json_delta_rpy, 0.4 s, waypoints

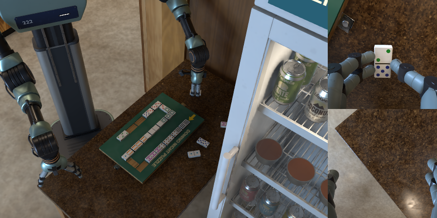R 580 -107 110, 0 0 -100, 0 100 0, 126, tips 0 -75 146, 12 74 147, -12 74 147. L 283 569 45, 0 1 -100, -89 46 0, 21, tips 0 20 145, 12 -18 146, -12 -18 146. Base. Camera 1368 40 1398, -59 20 -78, 32 95 0

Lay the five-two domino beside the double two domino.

{"right": {"position": {"x": -0.2, "y": 0.3, "z": 0.2}, "rotation": {"roll": 0.1, "pitch": 0.0, "yaw": 0.0}, "index": {"index_x": 0.0, "index_y": -0.1, "index_z": 0.0}, "middle": {"middle_x": 0.0, "middle_y": -0.1, "middle_z": 0.0}}, "left": {"position": {"x": 37.0, "y": -144.6, "z": 8.5}, "rotation": {"roll": -0.2, "pitch": 0.1, "yaw": 25.1}, "grip": 0.05, "thumb": {"thumb_x": 0.0, "thumb_y": -9.7, "thumb_z": -3.2}, "index": {"index_x": 0.0, "index_y": 6.8, "index_z": -1.8}, "middle": {"middle_x": 0.0, "middle_y": 8.1, "middle_z": -2.4}}, "base": {"forward": 0.0, "left": -0.1, "turn_left": 0.0}}
